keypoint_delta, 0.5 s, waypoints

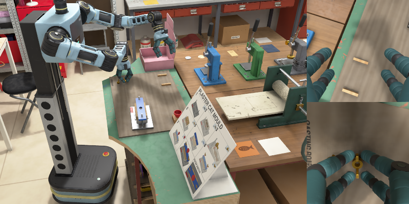R -206 1023 1757, 0 100 0, 93 1 38, 8, tips 19 -12 131, 19 12 131, -19 12 131, -19 -12 131. L 54 835 1731, 28 82 -50, -87 0 -49, 75, tips 19 46 131, 19 -45 131, -19 -45 131, -19 45 131. Base. Camera 1903, -1 57 82, 100 2 0

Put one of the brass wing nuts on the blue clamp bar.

R499502499508500505496500499t500504500i500499500m500492500r500504500 L500500499500500501500500501t500500500i500500500m500500500r500500500 B500500500
